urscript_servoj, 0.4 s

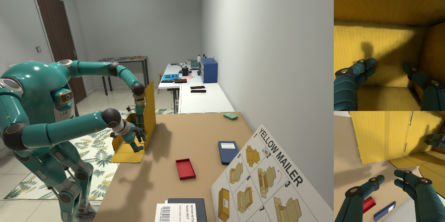R joints 65 59 -38 76 95 -67 -70, 621 -237 883, 27 53 -81, -8 85 53, 20, tips 0 -19 145, 12 18 146, -12 18 146. L joints 99 31 -87 66 94 -76 -36, 562 46 822, -2 0 -100, 2 100 0, 59, tips 0 38 145, 12 -38 147, -12 -39 147. Torso joints 448. Base. Camera 834 -971 1357, -10 91 -39, 99 8 -7
servoj([1.1326, 1.0250, -0.6673, 1.3257, 1.6510, -1.1700, -1.2186]) # right
rq_move(214) # right
set_thumb([0.000, -0.019, 0.145]) # right
set_index([0.012, 0.018, 0.146]) # right
set_middle([-0.012, 0.018, 0.146]) # right
servoj([1.7363, 0.5419, -1.5210, 1.1489, 1.6429, -1.3178, -0.6300]) # left
rq_move(135) # left
set_thumb([0.000, 0.038, 0.145]) # left
set_index([0.012, -0.038, 0.147]) # left
set_middle([-0.012, -0.039, 0.147]) # left
set_torso([0.448])
set_base([0.000, 0.000, 0.0000])

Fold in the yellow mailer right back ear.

servoj([1.1702, 0.8864, -0.7147, 1.2066, 1.5540, -1.0898, -1.1998]) # right
rq_move(215) # right
set_thumb([0.000, -0.018, 0.145]) # right
servoj([1.7124, 0.5275, -1.5245, 1.1287, 1.6253, -1.2963, -0.6370]) # left
rq_move(133) # left
set_thumb([0.000, 0.039, 0.145]) # left
set_index([0.012, -0.038, 0.146]) # left
set_base([0.000, 0.000, -0.0001])
